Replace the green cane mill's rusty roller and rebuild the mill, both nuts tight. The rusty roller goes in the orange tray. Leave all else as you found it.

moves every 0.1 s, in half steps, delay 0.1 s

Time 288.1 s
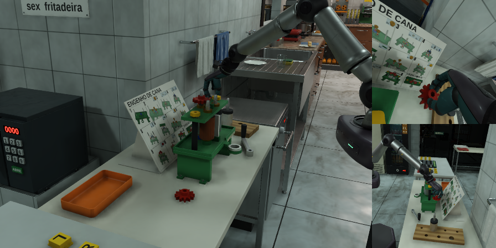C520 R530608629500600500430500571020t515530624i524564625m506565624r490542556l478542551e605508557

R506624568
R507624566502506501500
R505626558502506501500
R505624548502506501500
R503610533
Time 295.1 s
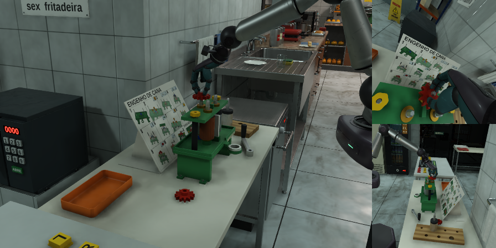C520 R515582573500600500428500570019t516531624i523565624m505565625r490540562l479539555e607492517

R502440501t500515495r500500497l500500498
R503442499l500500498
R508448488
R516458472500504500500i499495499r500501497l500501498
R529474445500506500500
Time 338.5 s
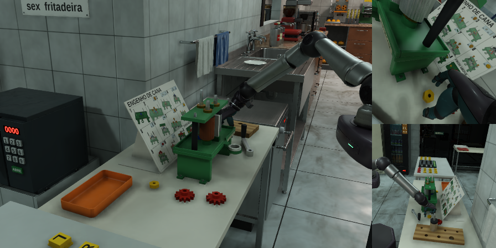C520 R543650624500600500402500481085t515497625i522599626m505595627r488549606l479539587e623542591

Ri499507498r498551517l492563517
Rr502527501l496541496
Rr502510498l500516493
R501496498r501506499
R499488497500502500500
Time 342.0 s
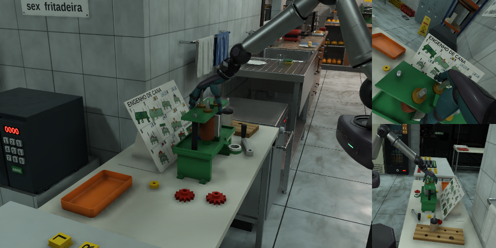C520 R519600569496600491409500541096t515488623i521604625m504606626r488607622l472604602e611493536

R503500499
hold
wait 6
Rt500511502i500495501m500495500r500495500l500497502
R503498499500502500500i500495501
Ri500497500r500496500
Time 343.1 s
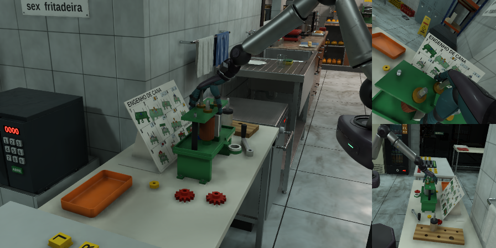C520 R519600569496600491409500541094t515493624i521601626m504604626r488604622l472603603e610494537

R504500498502500501500t500501501i500504499m500496500r500496500l500497502
R503500499502500501500m500496500r500496500l500496502
Rt501500500m500496500r500496500
Rm500501500r500501500
Rt500517502i500492502m500497500r500498500
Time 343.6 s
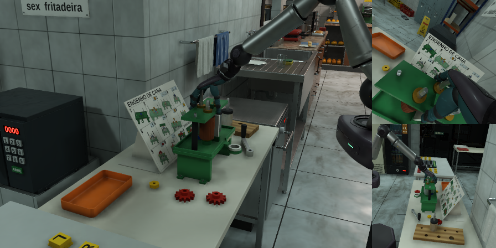C520 R519600569496600492409500541091t515495625i521603625m504599626r488599622l472598606e610493536

R503498499t501536501i499482504m500491500r500496500
Rt502549496i499476503m500487499r500494501
Rm500486500r500492501
Ri499477503
R500496500m500486500
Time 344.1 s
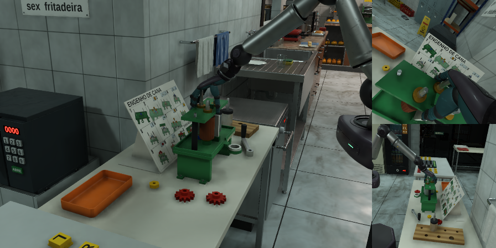C520 R519600569496600492409500541084t515499625i521599626m504599625r488599622l472597606e610493536

R502494501
R502488501i500477503
R502482501
R502476501
R500472500
R500472500
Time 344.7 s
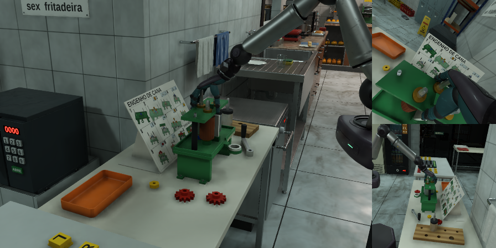C520 R519599569496600491409500541084t515500626i521599626m504599626r487599622l472597606e611493536

hold
hold
R502484501
hold
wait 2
R502484501494500501500
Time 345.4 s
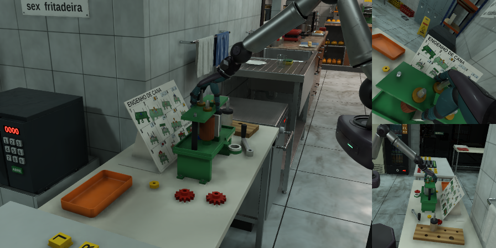C520 R519598569496600492409500541084t515499625i521599626m504599626r487599622l472597606e612492535

R503478502491500503500t502547495r500494501
R503468502490500505500
R503460502
R503438502
R503432502
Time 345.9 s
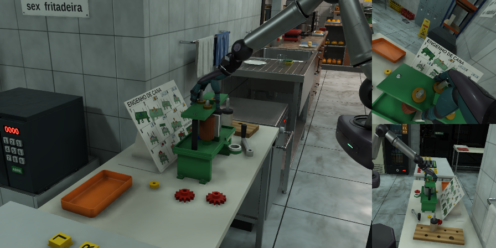C520 R519595569494599487409500541084t515500626i521599626m504599626r487599622l472597606e614492538

R502426501
R500452500t503540483i500481496m500478496r500496500l501494503
R501464498t503524485i500477491m500479496r500496500l501482503
R504466498t503522486i500471488m500471495l501472503
R507472497t501510495i500482492m501478496r500496499l500474500
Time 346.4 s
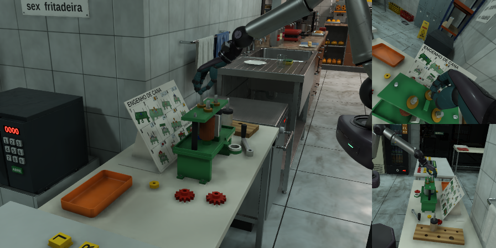C520 R519582570493599487409499541000t519557612i521562624m503572625r487590623l473579610e618489533

R504498498500500500500t501509497r500496499
Rt501509496m502482494r500495499
Rt501510495i498482493r500494500l500497500
Rr500494500
R508512491t501509494r500494500
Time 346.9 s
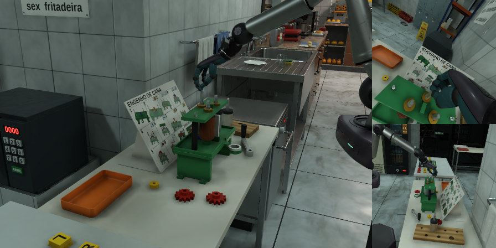C520 R518581571492599488409497542000t519558614i522563624m504566625r487583622l472563609e618489533

Rt501509494r500494499
Rt501508495i499482493r500494499
Rt500501499i499486495m500489496
Rt499494503i500491497m500491497
Rt498487506i500495499m500494498r500499501
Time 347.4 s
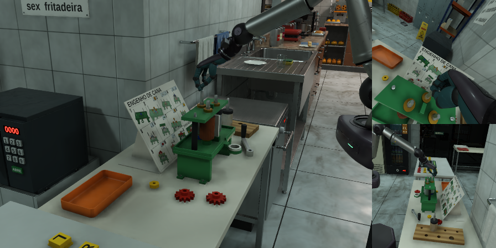C520 R518581571492599488409497542000t518558614i521563624m504565625r487575621l472562609e618489533

Rt498481507i500501500m501496499r500500501
Rt498479508i500505502m501497500
Rt499492503i500502501m501495499r500499500
Rt502515493i500491497m501490497r500497499
Rt505534482i499481492m501485494r500494499
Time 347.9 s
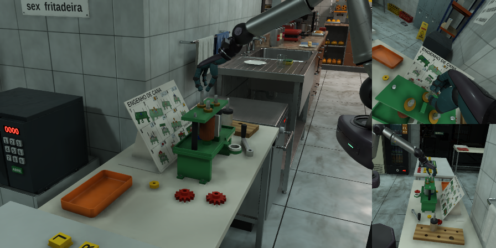C520 R518581571492599488409498542008t516542621i521562625m504567626r488573621l472562609e618489533

Ri499483492m501485494
Rt503516491i499489495m500485495r500496500
Rt502506496i500492497m500488496l500499500
Rt501499500i500495499m501490497
Rt500492503i500500501m501492498l500499500
Rt499485505i500504502m501495499r500501501
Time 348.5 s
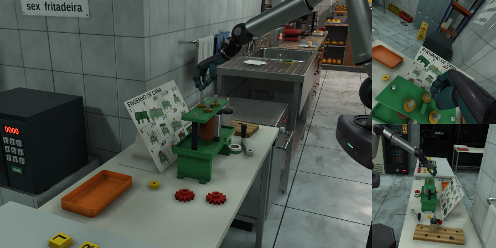C520 R518581571492599488409497542000t516552616i521559623m503565625r488568621l472561609e618489533

Rt499484505i500506502m500495499
Rt500495502i500502500m501493498r500500501
Rt502517493i500490496m501488496r500497499
Rt505533482i499481492m501484494r500494498
Rt504529483i499483493m501484494r500494498
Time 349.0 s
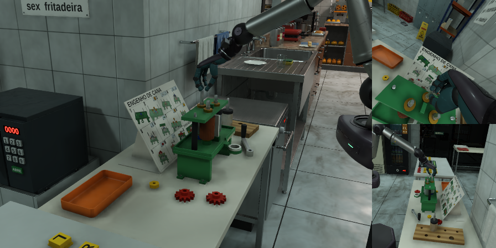C520 R518581571492599488409497542005t516543620i521560624m504566626r488568622l472561609e618489533

Rt503516491i499488496m501485495
Rt503507496i499492497m501488496r500499500l500499500
Rt502499500i500495499m501490497r500501501
Rt501492503i500500501m501492498r500502501l500499500
Rt500486505i500504502m501494499r500502501
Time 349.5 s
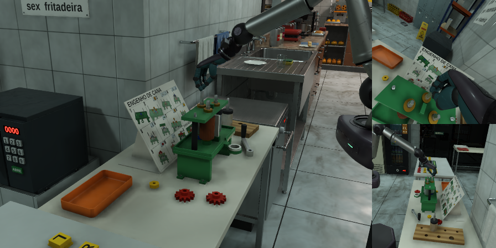C520 R518581571492599488409497542000t515552616i521558624m504565626r487563620l472560609e618489533

Rt499484506i500506502m500495499
Rt500497502i500501500m500492498
Rt503518492i499490496m501487496r500498500
Rt503518493i499490496m501488496
Rt501509496i500495498m501489496
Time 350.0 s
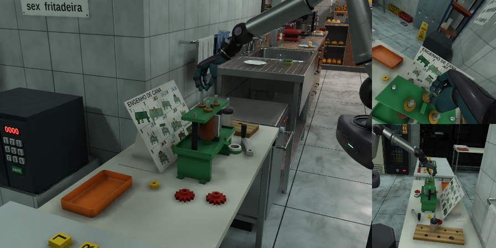C520 R518581571492599488409497542000t516549618i521557624m504565626r487563621l472560609e618489533

Rt500497502i500501500m501492497
Rt499489504i500504501m501494498
Rt499487505i500505502m500495499r500501500
Rt500495502i500501501m500493498r500500501
Rt502513495i500493498m501489497r500499500
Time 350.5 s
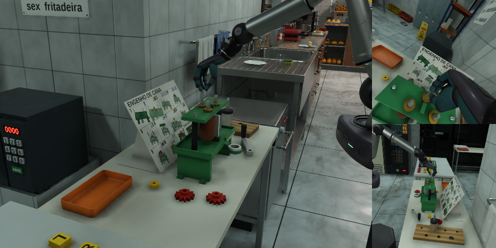C520 R518581571492599488409497542010t515539622i521562625m503566626r487563621l472560609e618489533

Rt502513495i500493497m501490497
Rt501508497i499496498r500498499
Rt500500501i499499500m500491498r500499500
Rt500491503i500504501m500494498r500501500
Rt500489504i500504501m501494499
Rt500494502i500502500m501493498r500501500
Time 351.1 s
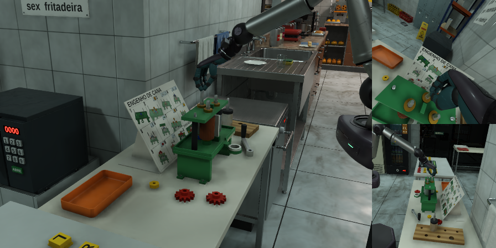C520 R518581571492599488409497542003t516544621i521560624m503566626r487562621l472560609e618489533

hold
hold
hold
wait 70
Rt500493502i500506502m501500500r500506502l499506502
Rt499472505i500520504m500519502r500518503l497520502
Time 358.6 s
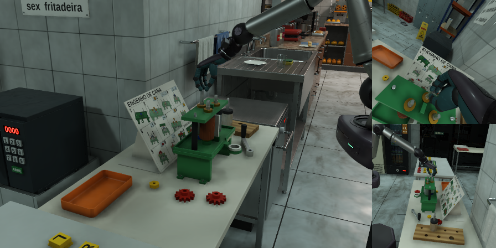C520 R518581571492599488409497542008t516540622i521561624m503566626r487562621l472560609e618489533

Rt500457503i500536502m500535501r500537502l498534497
Rt500456498i500536498m500531500l501535492
Ri500524496m500522497
Rm500510497r500512497l502511495
Rl501504498
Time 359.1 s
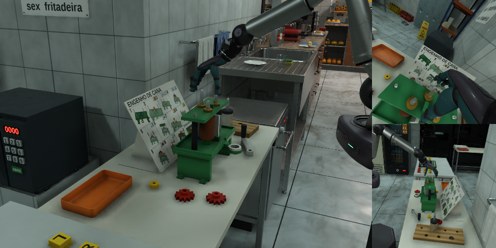C520 R519582569493599487409499541096t515490624i521604625m504603626r487600624l471601604e618489533

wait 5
R504500500
hold
hold
hold
R503508499
R504518498501500498500
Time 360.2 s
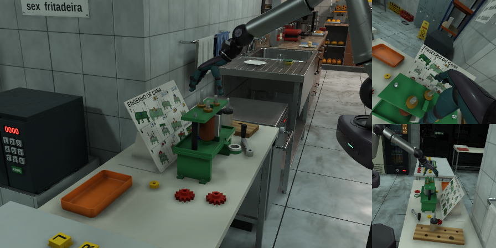C520 R519583570493599487409499541096t515488623i521604625m504606625r487607621l472604602e618489534

R505536496
R504548493502500497500
R507556493504500498500
R507558493505498496500
R510562492
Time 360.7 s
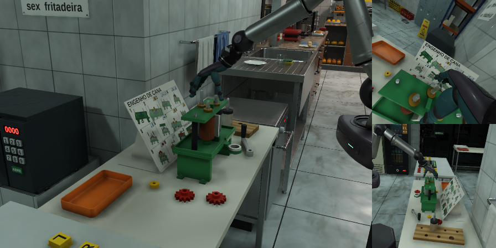C520 R519590569495599488409500541096t515488623i521604625m504606625r487607621l472604602e615491535

R507560493503500495500
R507552493502500497500
R506542494
R505526496
hold
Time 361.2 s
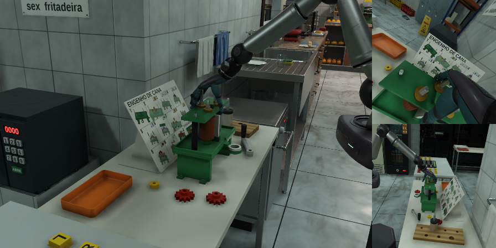C520 R520600568497599490409501541096t515488623i521606624m504606625r487607621l472604602e611493537

hold
R505510496499500497500m501500500
hold
hold
hold
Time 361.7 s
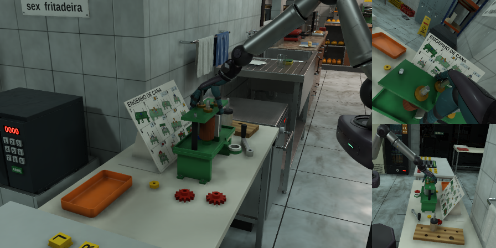C520 R520600568496600491409500541096t515487623i521606624m504606625r487607621l472604602e611493536

R502510501
R498508503
Ri500499500
Rm500500501
R502508501
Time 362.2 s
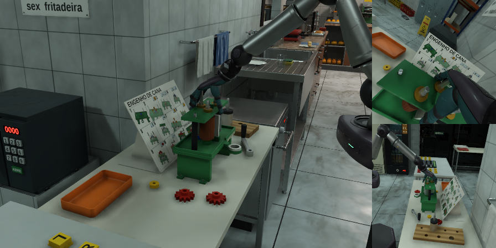C520 R520600568496600491409500541096t515487623i521604625m504606625r487607621l472604602e610493537

Rm499500501
hold
Ri500503499
R503506499t500505502i500501500m500500499r500495500l500497502
R502504501
Rr500495500l500497502
R501502503t500506501r500495500l500496502
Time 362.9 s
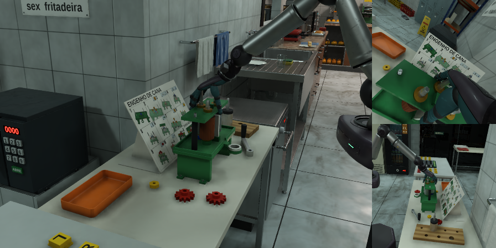C520 R520601569496600491409500541096t515491624i521604625m504606625r487602622l472601604e610494537

Rt500505500r500495500
Rt500504500r500499500l500496502
R503502499t499500500i500499501
Rt500516502i500490503m500495501r500498501l500503499
Rt501535500i499480504m500489501r500495501
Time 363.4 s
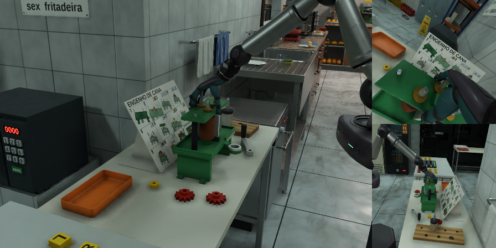C520 R519601569497600491409501541094t515496625i521603625m504606625r487600621l472596607e610494537

Rt502549495i499475503m500486501r500493501
Rt502547495r500493501
Rt503547493i499474502m500490500r500492501l500501500
hold
hold
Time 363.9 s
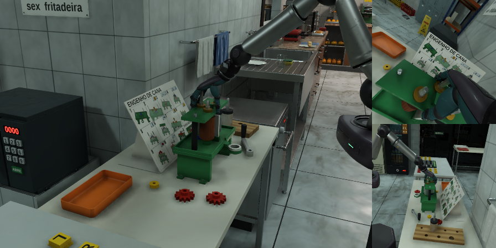C520 R520601569497600491409501541084t515500625i521600626m504600626r487600622l472598606e610494537

Rt502547494
R502500501
R502496501
R502490501
R502484501
R500478500
R500474500
R500474500
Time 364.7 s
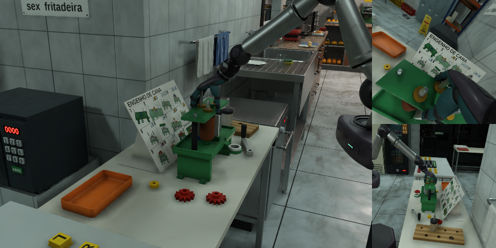C520 R520600569498600490409502540084t515500625i521599626m503600626r487599622l472598606e610494537

hold
hold
R502478501
hold
R502480501
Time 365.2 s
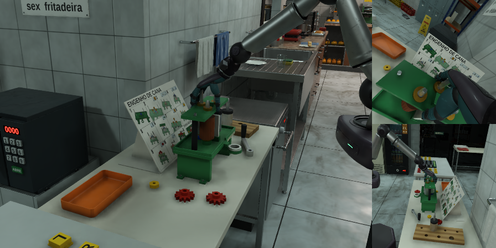C520 R519598569498600491409502541084t515500625i520599626m503600626r487599622l472598606e611493536

hold
hold
hold
R502484501496500502500
R502480501495500504500
R502472501
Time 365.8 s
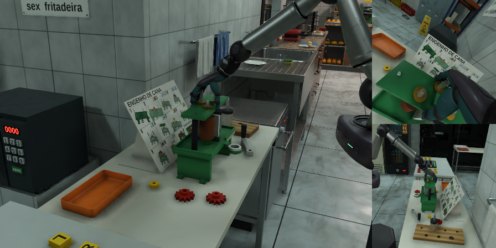C520 R519597569498600490409502541084t515500625i520599626m503600626r487599622l472598606e612492536

R503462499t501547494i500476503r501492501
R503452499
R502444501
R502440501
R502438501
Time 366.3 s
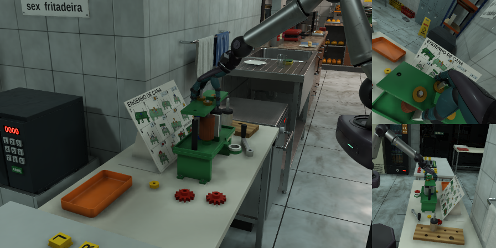C520 R519591569496599489409501541084t515501625i521600626m503600626r487600622l472598606e615491534

R503436499
R503436499
R503436499
R503442499
R502446501
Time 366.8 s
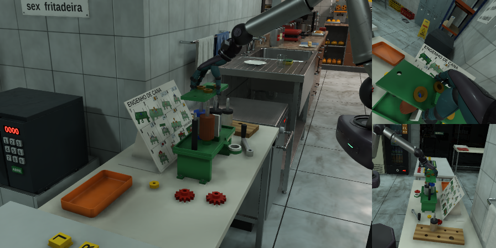C520 R519581569496599489409501541084t515501625i521600626m503600626r487600622l472598605e618488532

R499446497500498500500
R497450486500492500500
R490456467500484500500
R477464435500476500500
R465476406500470500500
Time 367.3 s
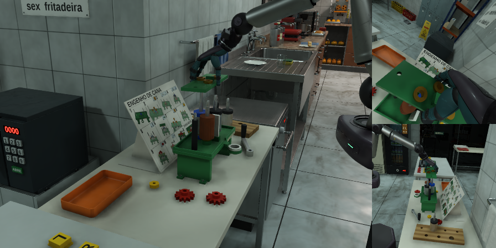C520 R519573568496599488407501538084t514501625i521600626m503600626r487600622l472598605e621487530

R455490381500466500500t502546494m501489500
R450504368500464500500
R447520364500464500500
R446532363500462500500
R446548370500462500500
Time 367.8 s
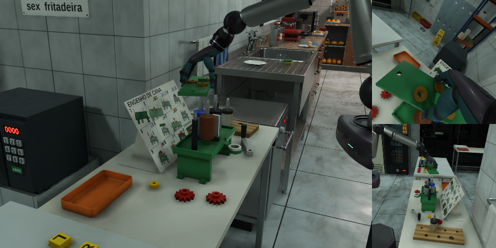C520 R509573544500599487401501515084t515501625i521600626m504600626r487600622l472598605e615489528

R447562375500460500500
R449578384500460500500
R451590392499458502500
R455600400499460502500
R460606403499460502500
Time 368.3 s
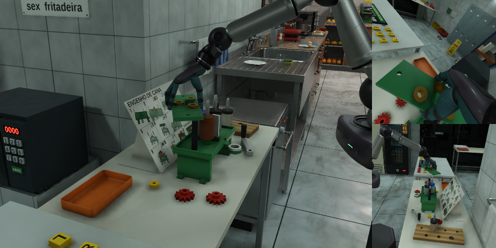C520 R499586523503599488400502491084t515501625i521600626m504600626r487600622l472598605e604495530

R465610406499462502500
R470612407499462502500
R475612406499464502500
R477610402500466500500
R483608401500468500500
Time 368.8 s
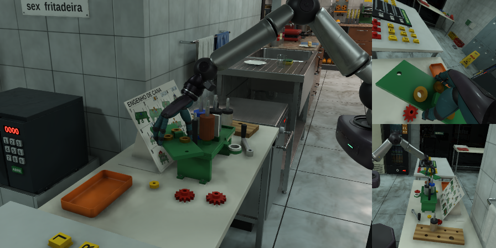C520 R491610503507599488407502463084t515501625i521600626m504600626r487600622l472598605e585513534

R484608399500470500500t503546494i499476502r500491501
R487612401501470503500
R491614406501470503500
R495618416499472502500
R497616431499474502500
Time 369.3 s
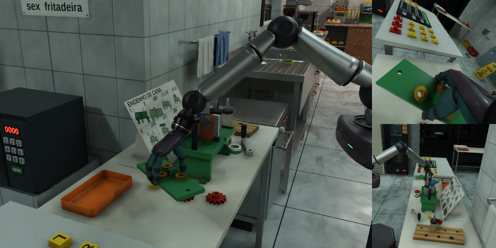C520 R488631486509599490416502447084t515501625i521600626m504600626r487600622l472598605e574528530

R498604451499478502500
R501588469499484502500
R503564485
R504546493500494500500
R503530499
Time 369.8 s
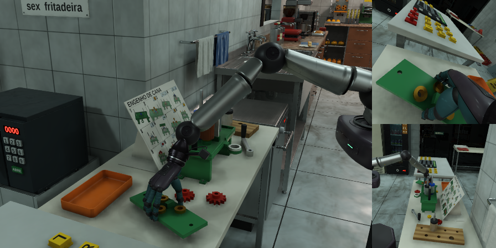C520 R488653476510599491424502435084t516501625i521600626m504600626r487600622l472598605e566548528

R502522501
R502512501
hold
hold
hold
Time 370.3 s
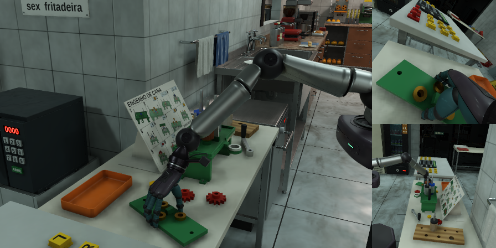C520 R487656475509599490425500434084t516501625i521600626m504599625r487599622l472598605e565550529

hold
R503510502t500524500i500489502m500495501r500496501
R503508502t499500500i499500500m500500501r500501500
R503500502t500498500i500502500m500502500r500502500l500502499
R504488500t500497500i500504499m499505500r500504500l500503498
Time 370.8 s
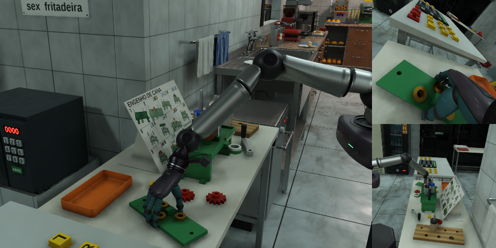C520 R487656475508599490425499434086t516499625i521600626m505599625r487600622l472598605e565551529

R504468500t500498500i500504499m499505500r500505500
R504448500t500498500i500501499r500503500l500501499
R504444500t500497500i500501500l500501500
R503452502t500496499l500500501
R503470502t500496499i500501500l500501500
